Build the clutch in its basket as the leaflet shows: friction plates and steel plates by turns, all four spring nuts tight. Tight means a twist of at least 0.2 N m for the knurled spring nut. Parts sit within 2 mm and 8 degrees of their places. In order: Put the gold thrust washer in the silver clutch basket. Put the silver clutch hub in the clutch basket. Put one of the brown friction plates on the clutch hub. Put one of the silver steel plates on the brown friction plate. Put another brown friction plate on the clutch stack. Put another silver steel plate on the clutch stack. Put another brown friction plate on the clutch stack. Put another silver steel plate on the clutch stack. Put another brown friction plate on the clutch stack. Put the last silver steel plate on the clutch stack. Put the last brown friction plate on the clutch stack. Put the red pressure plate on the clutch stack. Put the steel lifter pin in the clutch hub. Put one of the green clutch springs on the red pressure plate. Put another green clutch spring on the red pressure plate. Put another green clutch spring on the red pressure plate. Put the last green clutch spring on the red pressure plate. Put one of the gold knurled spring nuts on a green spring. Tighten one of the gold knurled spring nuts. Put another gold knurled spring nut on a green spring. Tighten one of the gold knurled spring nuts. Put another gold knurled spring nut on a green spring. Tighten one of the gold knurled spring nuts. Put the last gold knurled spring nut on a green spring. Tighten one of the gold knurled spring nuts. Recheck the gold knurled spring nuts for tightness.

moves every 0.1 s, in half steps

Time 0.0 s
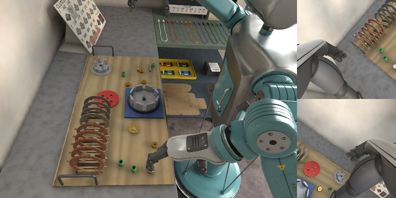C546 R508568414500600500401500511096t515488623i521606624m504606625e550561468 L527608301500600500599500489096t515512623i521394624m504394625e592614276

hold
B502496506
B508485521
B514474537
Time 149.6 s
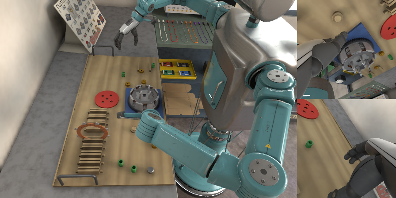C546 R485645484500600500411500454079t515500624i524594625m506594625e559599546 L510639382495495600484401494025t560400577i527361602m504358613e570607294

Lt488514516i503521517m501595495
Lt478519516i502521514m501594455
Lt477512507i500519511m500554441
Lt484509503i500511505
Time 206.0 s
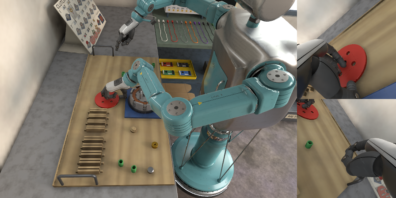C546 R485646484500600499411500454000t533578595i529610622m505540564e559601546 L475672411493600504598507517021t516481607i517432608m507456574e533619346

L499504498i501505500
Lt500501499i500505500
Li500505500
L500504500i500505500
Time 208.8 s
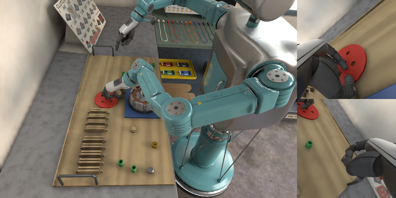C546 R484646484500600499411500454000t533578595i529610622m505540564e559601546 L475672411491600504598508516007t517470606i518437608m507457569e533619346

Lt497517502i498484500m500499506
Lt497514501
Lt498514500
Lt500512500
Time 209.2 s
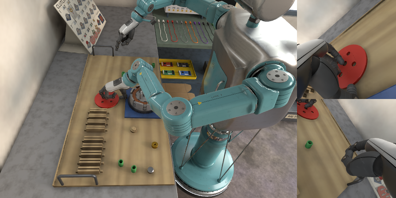C546 R484646484500600499411500454000t533578595i529610622m505540564e559601546 L474672411492600504598507517033t514487608i516421608m507457575e533619346

Lt501507499
Lt501505499
Lt502503498
Lt502502498
Lt502501498
hold
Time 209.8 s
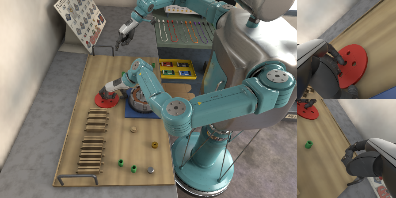C546 R484646484500600499411500454000t533578595i529610622m505540564e559601546 L474672411492600504598507516034t515488608i516421608m507456575e533619346

Lt502500498
hold
Lt502500498
Lt502500499
hold
Lt501500499
hold
Lt501499499
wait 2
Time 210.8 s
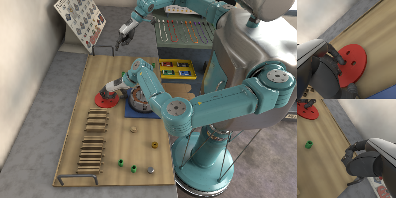C546 R485646484500600499411500454000t533578595i529610622m505540564e559601546 L475672411493600504598507516032t516486607i516421608m507456575e533619346

L500498500t501499499
L500488500
L498476501
L498472501t499500500
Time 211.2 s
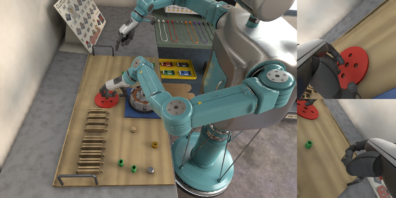C546 R484646484500600499411500454000t533578595i529610622m505540564e559601546 L475669411492600504598507516030t517484607i516421608m507456575e533618346

L500482500
L500494500502500499500
Lt500501501
hold
hold
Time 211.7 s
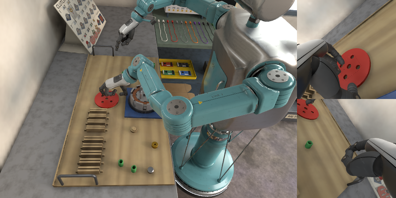C546 R484646484500600499411500454000t533578595i529610622m505540564e559601546 L475667411492600504598507516031t516485608i516421608m507456575e532617345

L498508501
L497518500
L497524500500498500500
L499526498
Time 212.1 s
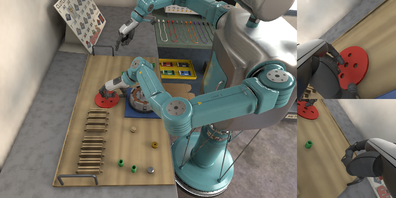C546 R484646484500600499411500454000t533578595i529610622m505540564e559601546 L474671411492600504598507517031t516485608i516421608m507456575e533619346

L500522500
L500512500
L501510502
Lt500499499
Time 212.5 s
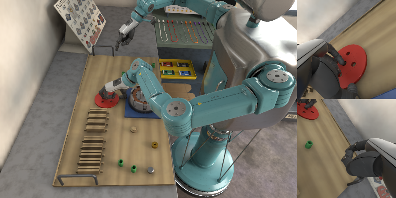C546 R485646484500600499411500454000t533578595i529610622m505540564e559601546 L474672411493600504598506517032t516485608i516421608m507456575e533620346

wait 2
L500508500
L500506500
L500504500
hold
L500502500t501495499i501505499
hold
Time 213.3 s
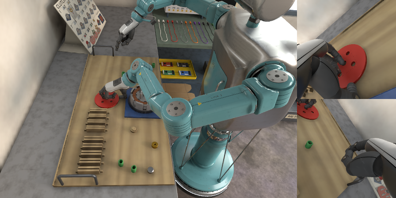C546 R485646484500600499411500454000t533578595i529610622m505540564e559601546 L474672411493600504598506517028t516483607i516424608m507456575e533620346

hold
Lt501495500i500505500
Lt500501500
Li501505500
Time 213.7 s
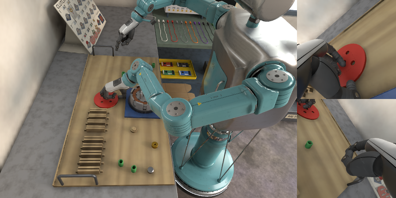C546 R484646484500600499411500454000t533578595i529610622m505540564e559601546 L474672411493600504598506517022t516480607i517429607m507456575e533620346

Li501505500
Li501505500
Li500505500
Li500505500
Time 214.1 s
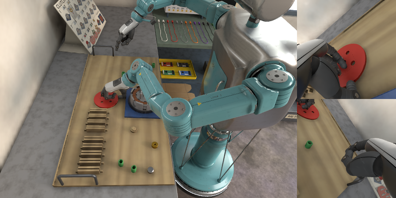C546 R484646484500600499411500454000t533578595i529610622m505540564e559601546 L474672411493600504598507517020t516481606i518436607m507456575e533620346

Li500504500
Li501505500
Li501505500
Li501505500
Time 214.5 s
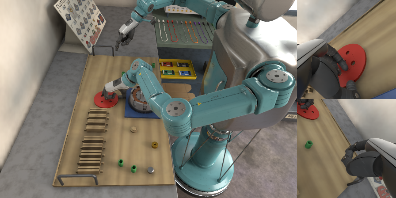C546 R484646484500600499411500454000t533578595i529610622m505540564e559601546 L474672411493600504598507517017t516481606i519441608m507456575e533620347

Li500505500
Li500505500
Li500505500
Lt500501500i500500501
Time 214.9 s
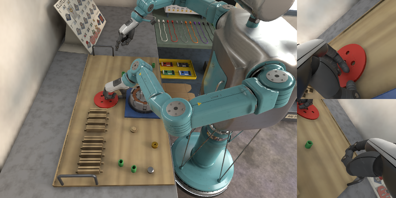C546 R484646484500600499411500454000t533578595i529610622m505540564e559601546 L474672411492600504598507517014t516481606i519447608m507456575e533620347

Lt500496499i500502498m500500498
Lt501491498i502507496m500500497
Lt501486496i502511492m500500497
L499502498i502509494m500500497
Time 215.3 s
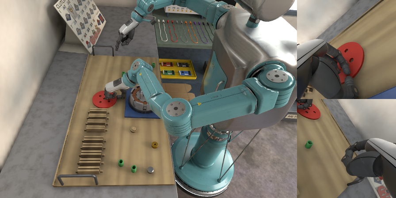C546 R484646484500600499411500454000t533578595i529610622m505540564e559601546 L474673411492600504598507517000t517470604i521455602m507456572e533620347

Lt501488496i501508496m500500497
Lt502489497i501505499m500500497
L500502500t501490497m500500497
L500504500t501491497m500500497
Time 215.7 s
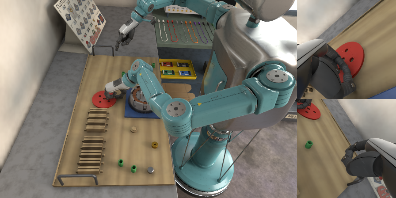C546 R485646484500600499411500454000t533578595i529610622m505540564e559601546 L474673411492600504598507517000t518464604i520454605m507456568e533620346

Li501506496m500500497
Lt501497498i501502498m500500497
Lt500502500i500498500m500500497
Lt500505501i499496502m500500497
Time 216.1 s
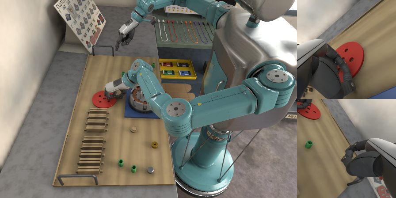C546 R485646484500600499411500454000t533578595i529610622m505540564e559601546 L474673411492600504598507517000t517464604i520453605m507456565e533620346

Li500496502m500499500
Lt500501501i500500501m500500502
Lt501494499i501505497m500500503
Lt501489496i502510493m500500501
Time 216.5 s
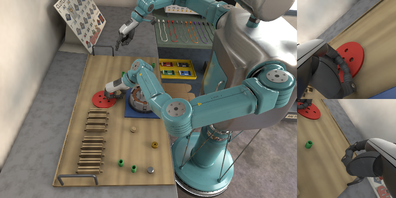C546 R485646484500600499411500454000t533578595i529610622m505540564e559601546 L474673411492600504598507517000t517465604i520452606m507456565e533620346

Lm500499499
Lm500499498
Lt502491496i502509495
Li502509494m500500498
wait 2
L498498501t501493496i501507495m500499499
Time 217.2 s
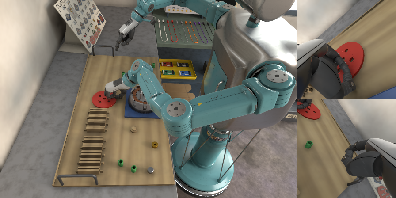C546 R485646484500600499411500454000t533578595i529610622m505540564e559601546 L475673411492600504598507517000t518463604i520453606m507455563e533620346

L497496500t501496499i501504497m500500498
L494490499t500501501i499496500m500500501
L492484499t498512504i498480503m499502507
L489484499498498501500t497521504i496471503m499502512
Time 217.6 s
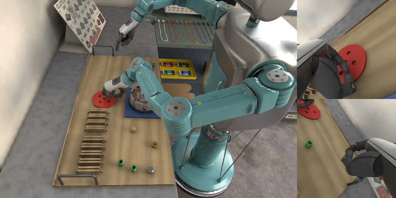C546 R484646484500600499411500454000t533578595i529610622m505540564e559601546 L473670411492600504598507517006t517470607i518441608m506456566e533619347

L489488499t498519502i497477502
L493494501500498500500i498485500m500500506
L496498501t500504499
hold
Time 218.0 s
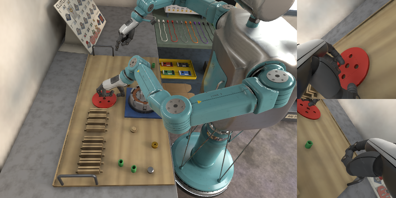C546 R484646484500600499411500454000t533578595i529610622m505540564e559601546 L472669411492600504598507519031t515485608i516421608m506457574e532618348

Li500500499
Li500501500
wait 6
L500504500
L502512499
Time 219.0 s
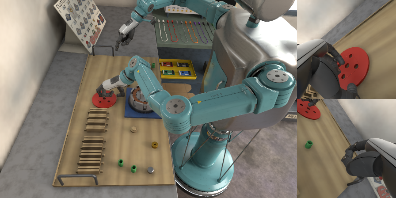C546 R484646484500600499411500454000t533578595i529610622m505540564e559601546 L472670411492600504598507519031t515485608i516422608m506457574e532619348

L502518499
L500518500
L500514500
L500508500
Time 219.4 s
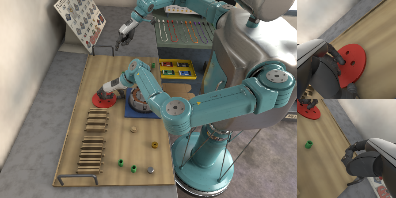C546 R484646484500600499411500454000t533578595i529610622m505540564e559601546 L472673411492600504598507518031t515485607i516422608m506457574e533620348

L500504500
Lt501500500
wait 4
Lt501495499i500504499
hold
hold
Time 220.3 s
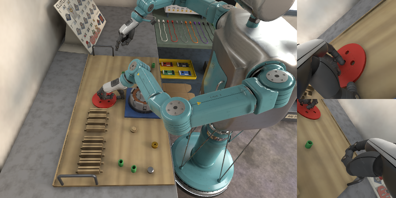C546 R484646484500600499411500454000t533578595i529610622m505540564e559601546 L472673411492600504598507518027t516482607i516424608m506457574e533621348

Li500503499
Lt500496499i500504499m500500498
Lm500500497
L500502500
L500504500m500500498
Li501505499
hold
